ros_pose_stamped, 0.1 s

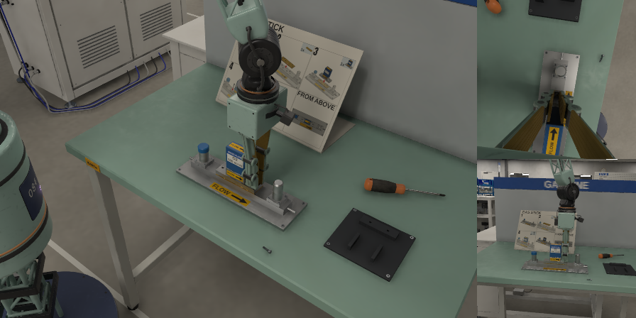R 693 -115 948, 0 0 -100, -74 -67 0, 14. Camera 499 -928 1692, 14 76 -63, 98 -18 0
pose: {position: {x: 0.6931, y: -0.1145, z: 0.9481}, orientation: {x: -0.913, y: 0.408, z: -0.001, w: 0.000}}
gripper: {position: 0.0136}

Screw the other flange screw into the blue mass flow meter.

pose: {position: {x: 0.6927, y: -0.1167, z: 0.9551}, orientation: {x: -0.913, y: 0.408, z: -0.001, w: 0.000}}
gripper: {position: 0.0196}
